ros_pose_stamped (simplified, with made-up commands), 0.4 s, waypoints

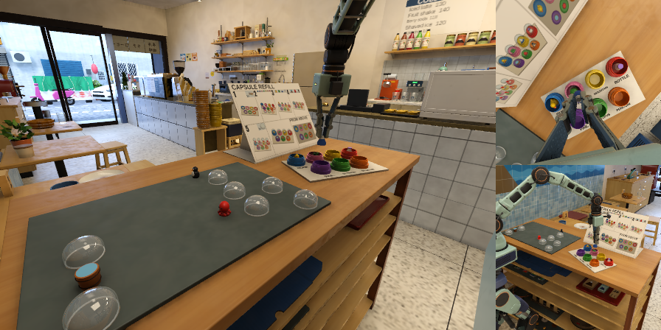R 523 -390 114, 8 -7 -99, -62 -79 0, 12. Base. Camera 135 303 272, 69 -63 -35, -67 -74 1
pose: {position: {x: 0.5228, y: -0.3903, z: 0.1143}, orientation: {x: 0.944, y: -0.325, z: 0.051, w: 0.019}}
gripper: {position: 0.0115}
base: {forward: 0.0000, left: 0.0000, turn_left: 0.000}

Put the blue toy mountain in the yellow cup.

pose: {position: {x: 0.5089, y: -0.4478, z: 0.1017}, orientation: {x: 0.931, y: -0.362, z: 0.055, w: 0.020}}
gripper: {position: 0.0082}
base: {forward: -0.0002, left: 0.0000, turn_left: 0.000}
